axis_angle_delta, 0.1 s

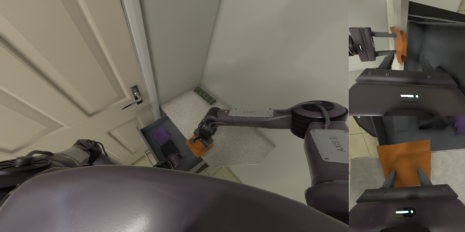R 401 -113 815, 0 0 -100, 71 71 0, 57. L 321 -31 798, 66 -67 -35, -24 25 -94, 69. Base. Head 9 57. Camera 124 10 1530, 53 8 -84, 15 -99 0

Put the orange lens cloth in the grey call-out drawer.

right position: -0.6 0.6 -0.1; rotation: -0.21 0.96 -0.18 0.2
left position: 0.0 0.0 0.0
base: 0.0 0.0 0.0
